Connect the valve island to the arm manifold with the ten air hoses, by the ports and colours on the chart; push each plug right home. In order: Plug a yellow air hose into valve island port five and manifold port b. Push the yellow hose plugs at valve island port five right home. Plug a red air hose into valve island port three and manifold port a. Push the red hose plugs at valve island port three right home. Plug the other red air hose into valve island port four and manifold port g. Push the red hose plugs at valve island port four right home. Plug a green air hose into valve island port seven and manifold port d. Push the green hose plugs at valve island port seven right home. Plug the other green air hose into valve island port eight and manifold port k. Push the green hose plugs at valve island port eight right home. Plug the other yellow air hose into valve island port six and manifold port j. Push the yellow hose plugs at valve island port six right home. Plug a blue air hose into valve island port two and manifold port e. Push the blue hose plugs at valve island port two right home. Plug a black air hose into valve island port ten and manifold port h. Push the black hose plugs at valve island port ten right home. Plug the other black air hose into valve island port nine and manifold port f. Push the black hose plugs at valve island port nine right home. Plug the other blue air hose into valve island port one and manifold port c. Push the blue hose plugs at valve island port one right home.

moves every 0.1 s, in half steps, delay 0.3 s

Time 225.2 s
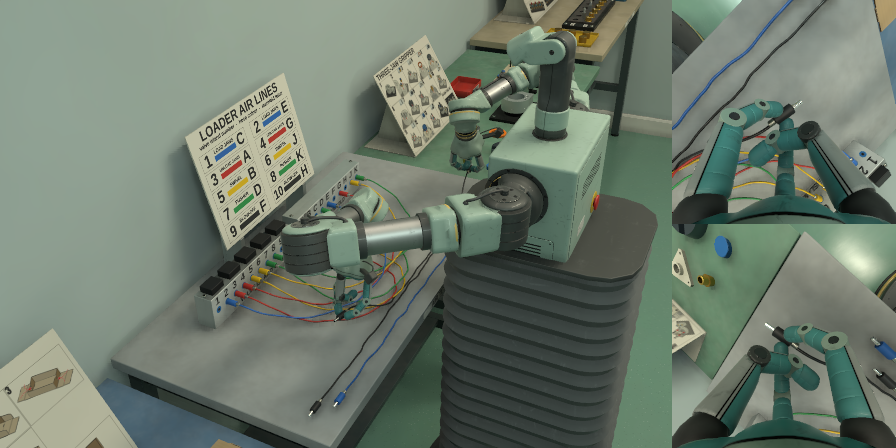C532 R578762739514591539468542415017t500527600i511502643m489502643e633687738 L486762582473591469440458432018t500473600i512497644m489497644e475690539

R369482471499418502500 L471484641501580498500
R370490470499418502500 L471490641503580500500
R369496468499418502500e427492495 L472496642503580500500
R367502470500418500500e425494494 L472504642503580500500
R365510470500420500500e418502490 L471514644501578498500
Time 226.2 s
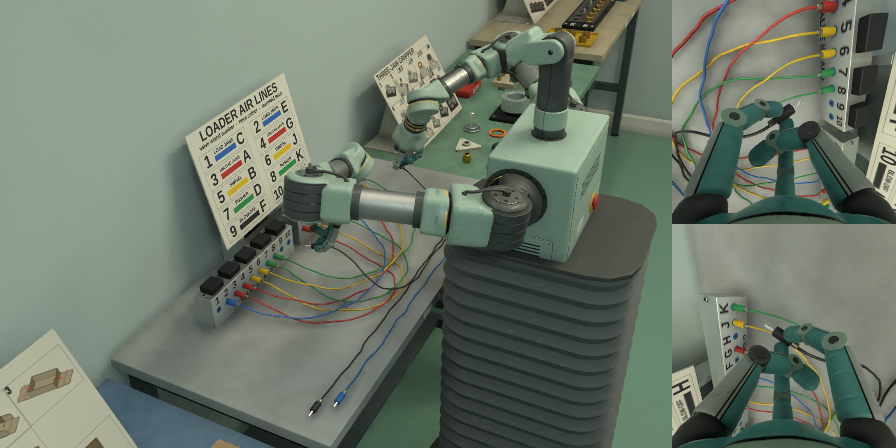C532 R527755731475591533557541429017t500527600i511502643m489503643e604679738 L473755637461592505409461514018t500473600i512497644m489497644e475682569

R422570507500476503500 L458574564503522500500
R444554512 L463556539502512501500
R464530512 L471534520502506501500
R478514508 L480516509
R489504504
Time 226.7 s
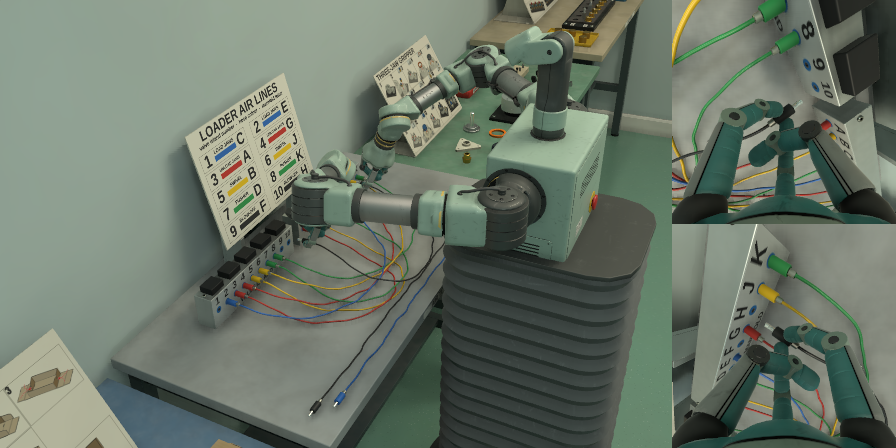C532 R504768728466591522577541451017t500528600i511502643m489502643e588688734 L465768660466592517418462542018t500473600i512497644m489497644e478694582

L494500501
R498498499
hold
hold
hold
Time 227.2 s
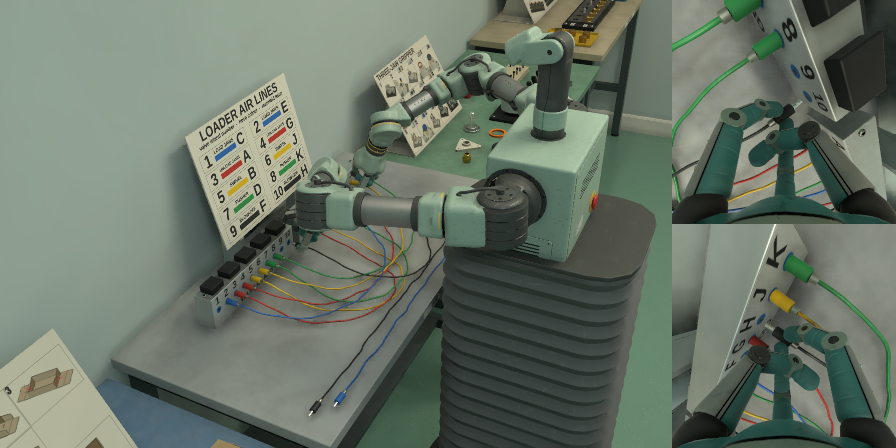C532 R499772730465591521578541453017t500527600i511502643m489502643e584691733 L461773663466592518419461544018t500473600i512497644m489497644e479698584

R500498500t500501501 L497498500t500499502
R500498503t500501502 L496498502t500499503
R497498503t500501502 L496498502
R497498503t500500502 L497496500
R494496501 L494496501t500500499
R493496502t500500499 L493496502t500500498
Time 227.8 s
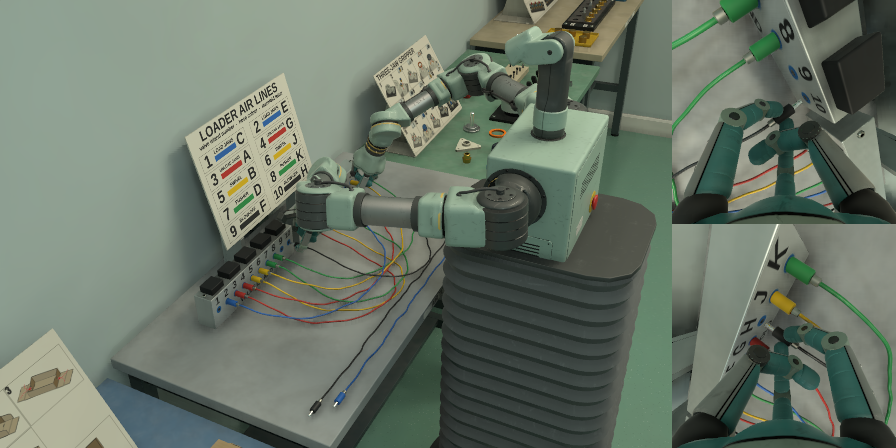C532 R499773731465591521578541453018t500528601i511502643m489502643e584691733 L460773664466592518419461544019t500472602i512497644m489497644e480698585

R490496502500502497500 L490496502501500498500
R489496504 L489496504500502497500
R490496502
hold
hold
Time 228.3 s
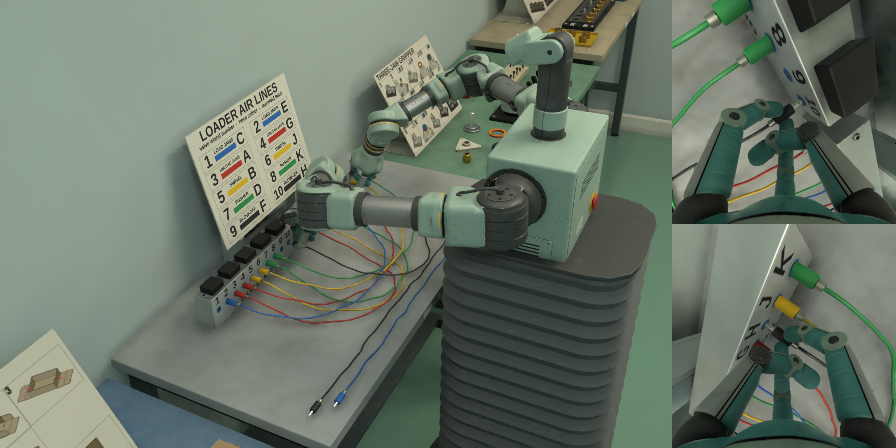C532 R497773732465591521578541452018t500529601i511502643m489503643e582692732 L459773664466592518419462544019t500472601i512497644m489497644e480698586

R498496499500500500500 L498498499
hold
hold
hold
R493494499500500500500 L494496501
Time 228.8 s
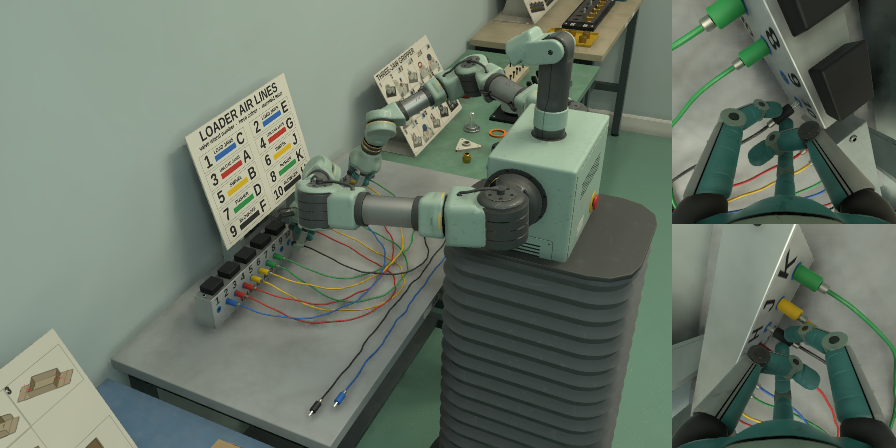C532 R497773732466592521578540452018t500529601i511503643m489504643e581692731 L458773665467593518419462545019t500472601i512495645m489496644e480699586

R487492503 L490494502
R486492504498502499500 L486494504
R485492506 L486494504
L487496503500500500500
hold
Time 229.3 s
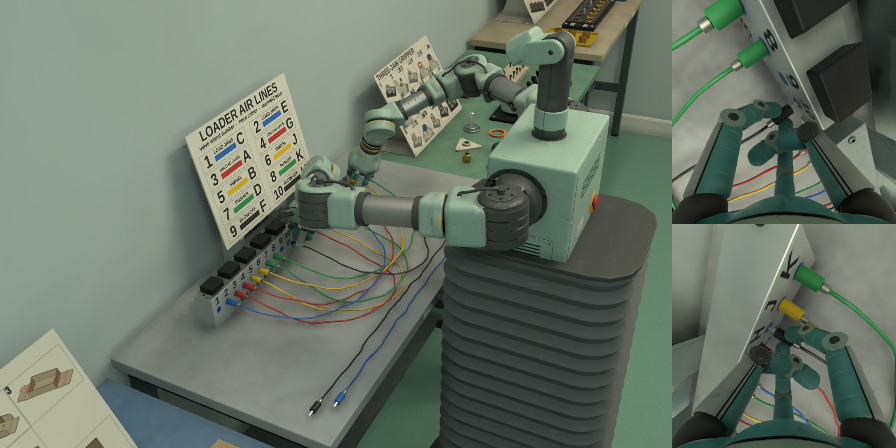C532 R496772733467592521578539452019t500529601i511504643m489505643e581692731 L457773665467593518419462545020t500472600i512495645m489495645e480699586

R498496499 L498498499
R503498497 L503500497
R504498495 L504500495
hold
hold
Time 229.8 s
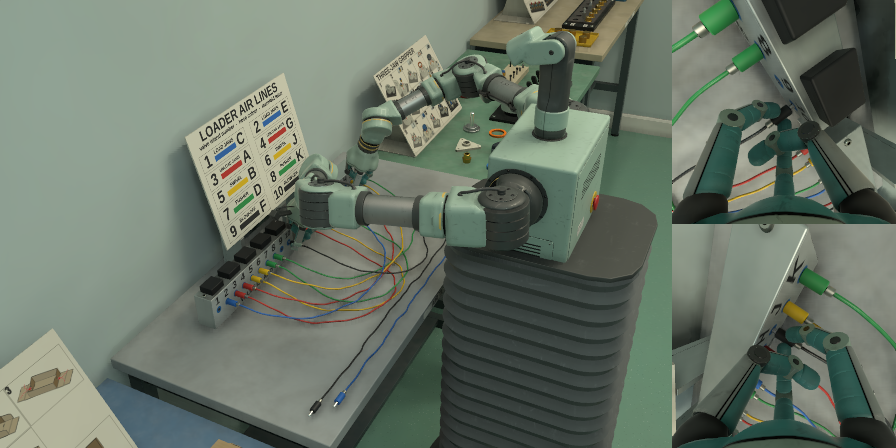C532 R495772733468592520578538451019t500529601i511504643m489506643e579692731 L456772666467593518419463545020t500472601i512494645m489494645e480699587

hold
hold
Lt500500501i509495499m491495499
Li508495499m492495499
Lt500500502i508495499m492495499
Li506496500m493496500
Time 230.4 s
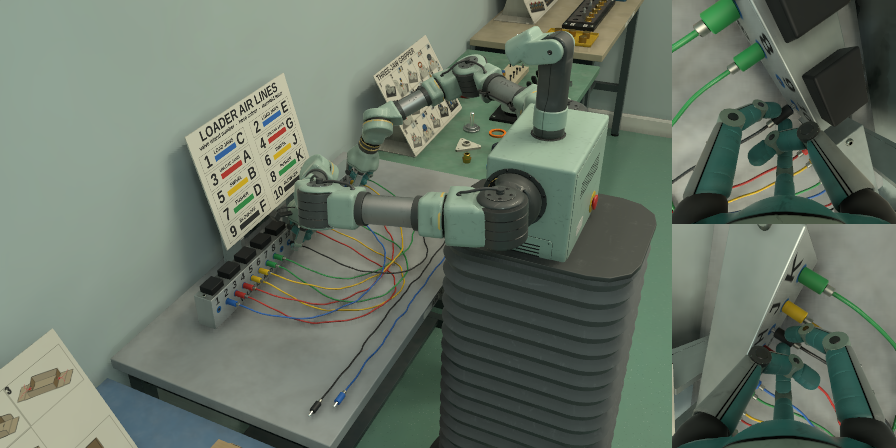C532 R495772733467592521578539451018t500529601i511503643m489505643e580692731 L457773665467593518419463545020t500472600i512495645m488495644e480698587

Li500499502m499499502
Li497501503m502500503
Lm504501503
hold
hold
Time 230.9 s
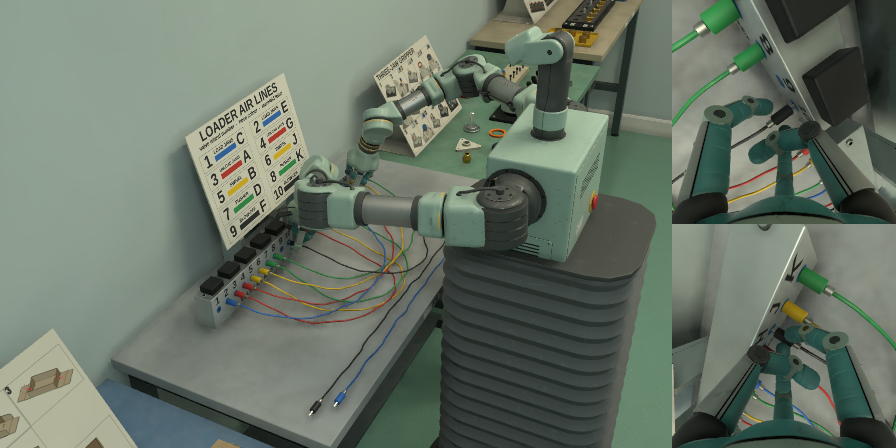C532 R495772733467592521578539451018t500528601i511503643m489505643e580692731 L457773665467593518419463545034t500472603i520489644m479490644e480698587

hold
Ri508505499m492505499
hold
Rt500500501i508505498m492505498
Ri508505501m492505501
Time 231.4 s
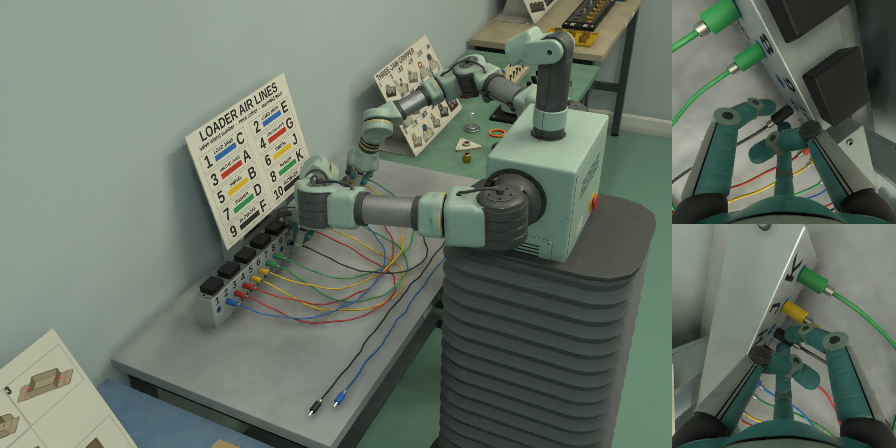C532 R495772733467592521578539451018t500529601i511503643m489505643e580692731 L457773665467593518419463545029t500472603i517491646m483491647e480698587

Rt500500501i501502503m498502503
Ri498501504m504499503
Ri490497502m509496502
Ri490497501m509496501
Ri498500501m502499502
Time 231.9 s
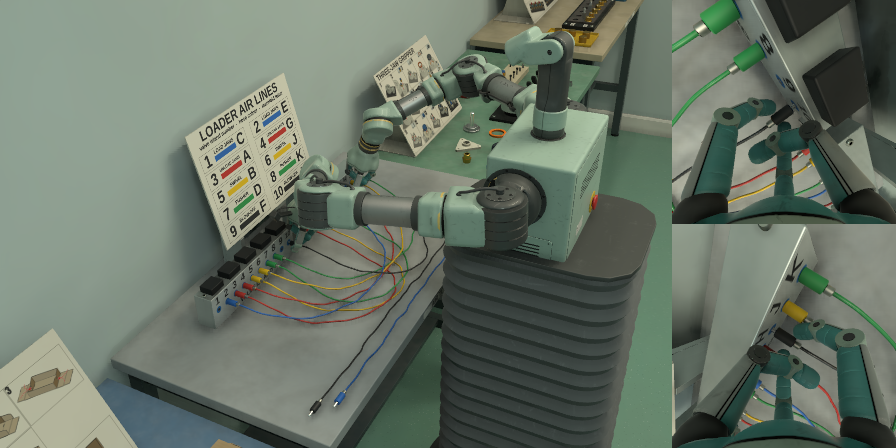C532 R495772733467592521578539451032t500529602i520509643m480511643e580691731 L457773665467593518419463545029t500472603i517491646m483491647e480698587

Ri503502501m497501502
Ri507503501m493503502
Rm493503501
Ri502500500m497501500
Ri499499500m500501500
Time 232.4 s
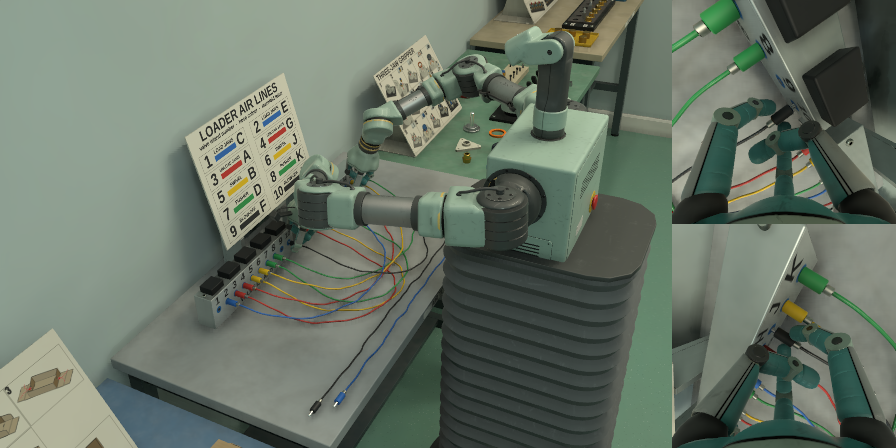C532 R495772733467592521578539451026t500529602i515509646m485508646e580692731 L457773665467593518419463545029t500472603i517491646m483491647e480698587

Ri498498500m502500500
R505498494501498498500m503500500 L507498495
R509498492500496497500i499500500 L510496490
R516498490498494496500m500499500 L517496485500502497500
R519498489498494496500m499500500 L521496484
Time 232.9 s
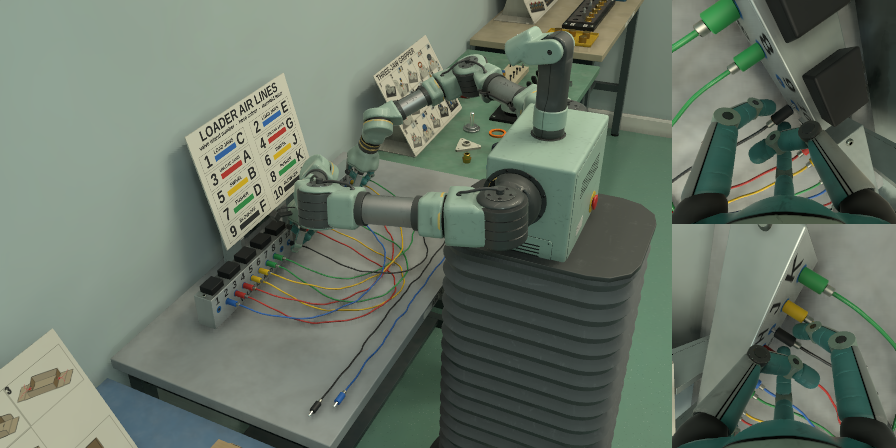C532 R495772733467592521578539451029t500529602i517509646m483510646e580692731 L457773665467593518419463545029t500472603i517491646m483491647e480698587

R518498491498494496500 L519496487
R512498492 L513498490
L508498493
hold
hold
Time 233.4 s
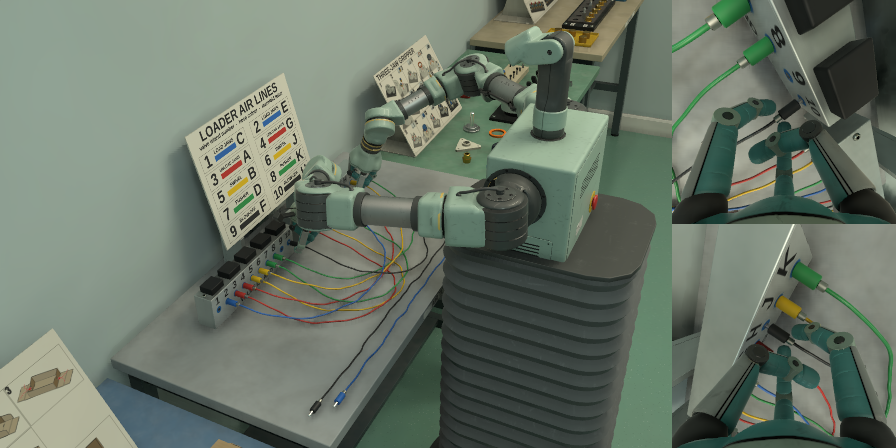C532 R498772732469593519581537453028t500529602i516509646m484510646e582691732 L460773664468593518419463546029t500472603i517491646m483491647e479698585

hold
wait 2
R503496497 L501496496
hold
hold
L503496497
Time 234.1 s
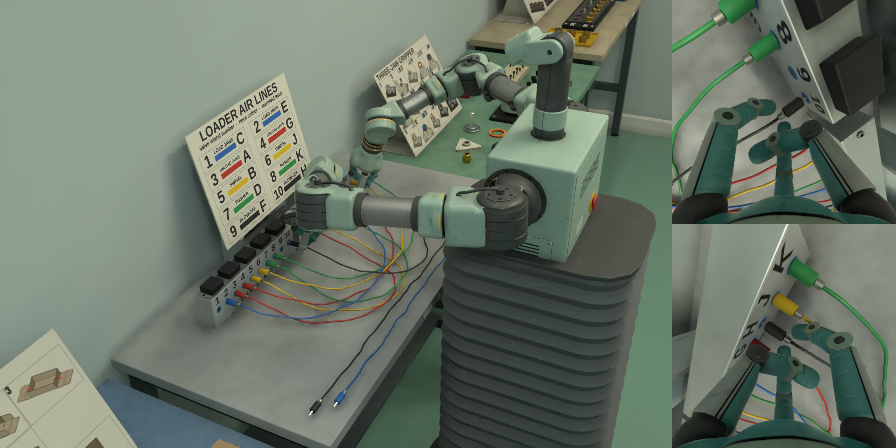C532 R498773731469593518581536454028t500529602i516509646m483510646e582691732 L460773663469593518419464546029t500472603i517491646m483491647e479698584

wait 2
Li486507496m514508495
Li482510490m518510490
Li482510489m518510489
Li483509488m517509488
Li482507487m518506487
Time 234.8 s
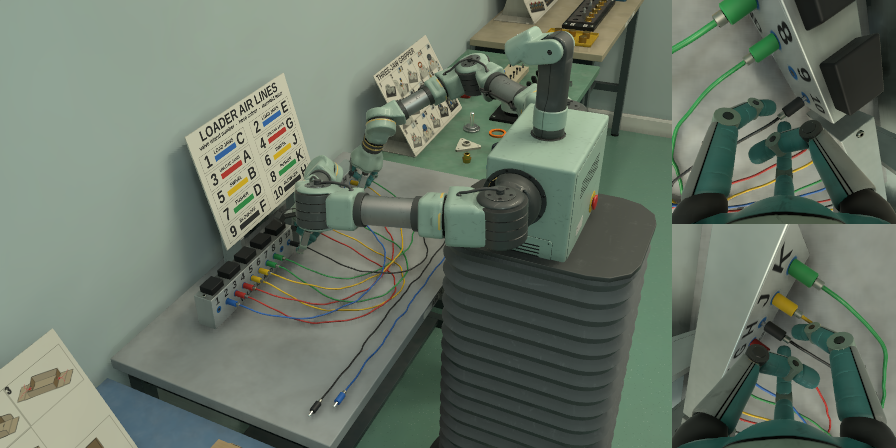C532 R498773731469593518581536454028t500529602i516509646m483510646e582691732 L460772663469593518419464546026t500472603i515492646m485492646e479698584

Li482505488
Lt500500499m518504488
Lt500500498i482504488
hold
hold
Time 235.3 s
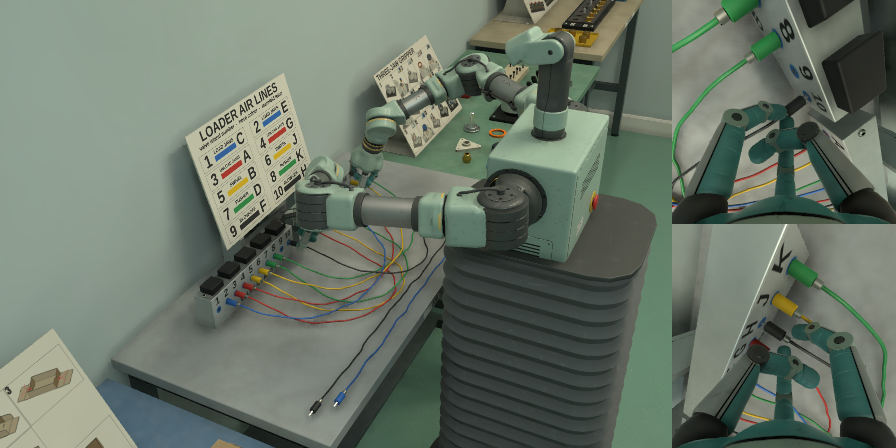C532 R499772731469593518581536454028t500529602i516509646m483510646e582691732 L461773663469593518419464546013t500472602i508499642m492499642e479698584

hold
Ri491495500m508495500
Ri482490490m518490490
Ri482490489m518490489
Ri483490488m517490488
Ri483493487m517492487
Rm518494487
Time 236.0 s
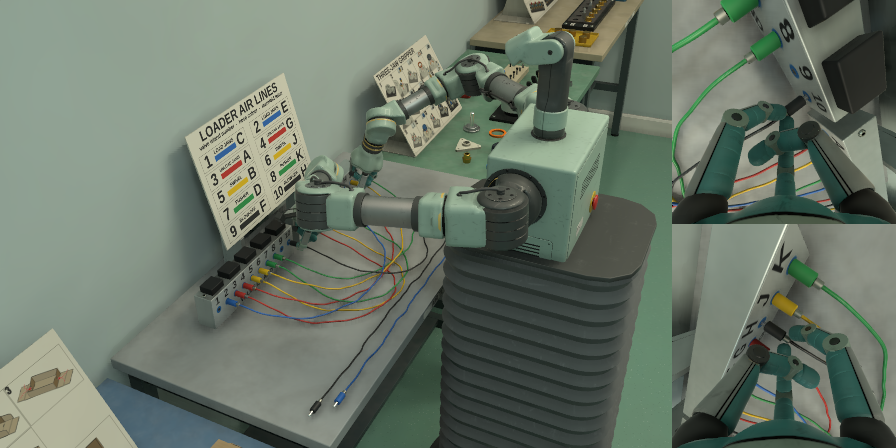C532 R499772731469593518581536454015t500529602i508504644m492504644e582691732 L461773663469593518419464546013t500472601i508499642m492499642e479698584

Ri482495488
Rt500499498m518496488
hold
Rt500500499
hold
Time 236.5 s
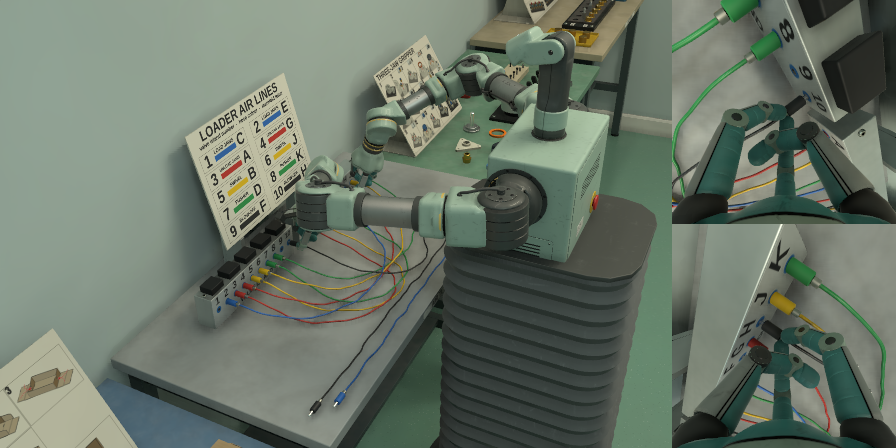C532 R499773731469593518581536454013t500528601i508500642m492501642e582691732 L461773663469593518419464546013t500472601i508499642m492499642e479698584

hold
R492494501 L492496501
R485492506 L486494504
R480490509 L480492509
R476488511 L476490511
R471488513 L471490513
R470488515e473498489 L469490513
R469490516e478496490 L469490513i482509487m518509487
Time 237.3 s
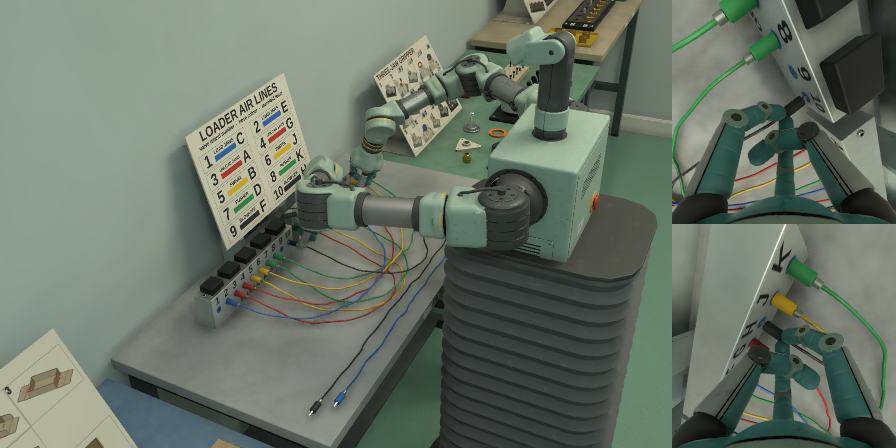C532 R498772731470594518581535454013t500528601i508502642m492503642e581691731 L460772663469593518418464546013t500472601i508497642m492498642e480698585

R470490515 L469492513i482512487
R474490513 L473492511t500500501i482512486
R480492509t500500501 L478492508t500500502i482511487m518511487
R493496502t500500502 L492498501
R508502493 L506502492
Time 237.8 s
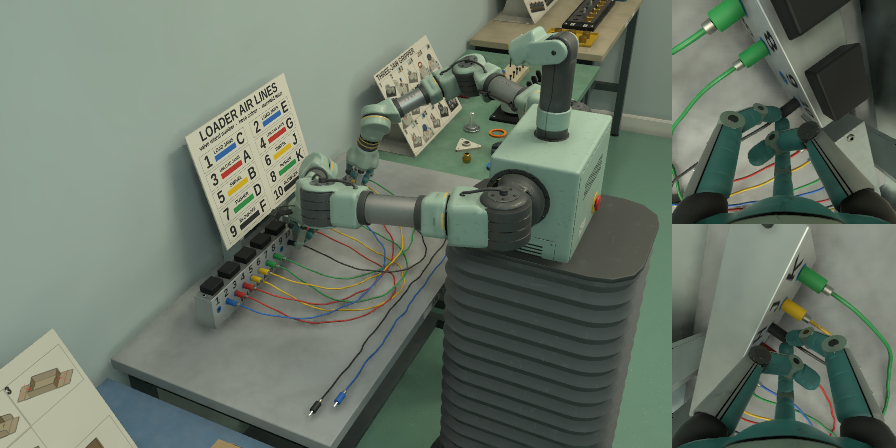C532 R496771733471594517582534453018t500529601i508508644m492509643e578691730 L458771665470594517418466546018t500472601i508491643m492492643e481698587

R516504490 L514504489e494492485
R517504488i482489487m518489487 L517504485
R513500490t500500499i482493488m518493488
hold
R507496495 L505496494
